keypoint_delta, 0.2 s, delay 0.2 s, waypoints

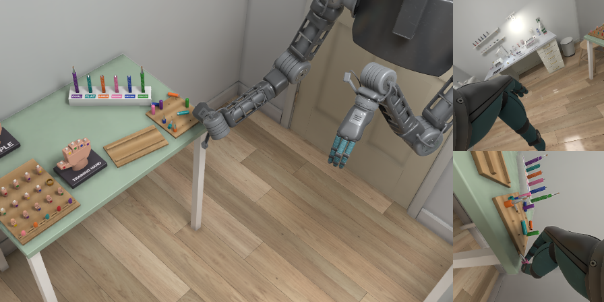R 38 1511 1448, 31 76 57, -75 -17 64, 1, tips 15 35 124, 16 58 125, 6 44 69, -10 40 61. L 410 1163 1025, 0 100 0, 52 0 86, 96, tips 15 12 123, 21 -106 124, 4 -106 125, -13 -107 122. Base. Camera 2301, 5 76 65, 100 -7 0

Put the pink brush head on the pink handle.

R500462501497499501504501496t501512496i502489496m500500498r500501497 L500501500 B500500500
